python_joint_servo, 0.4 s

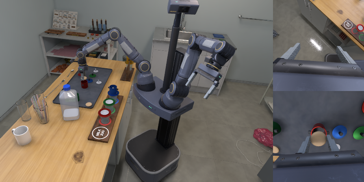R joints 25 33 -14 77 -10 59 7, 457 -509 105, 0 0 -100, -62 -79 0, 48. L joints 58 -22 3 81 19 88 -61, 274 457 470, 56 -4 -83, -8 -100 0, 110. Torso joints 577. Base. Camera 1010 888 992, -52 -63 -57, -80 60 6
right.servo_j([0.431, 0.573, -0.240, 1.350, -0.175, 1.029, 0.116])
right.gripper.move(0.048)
left.servo_j([1.010, -0.386, 0.051, 1.417, 0.340, 1.529, -1.058])
left.gripper.move(0.110)
torso.move(0.577)
base.move(0.000, 0.000, 0.000)

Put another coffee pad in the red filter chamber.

right.servo_j([0.454, 0.625, -0.240, 1.366, -0.168, 0.961, 0.111])
right.gripper.move(0.060)
